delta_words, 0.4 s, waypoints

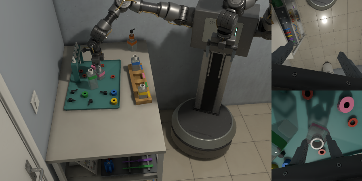R -287 1204 1421, 0 100 0, 8 0 100, 45. L 386 890 1114, 0 100 0, 94 0 -35, 110. Base. Camera 1289, -3 71 71, 100 4 0

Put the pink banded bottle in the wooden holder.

R away 1 close 21 L right 0 B500500500
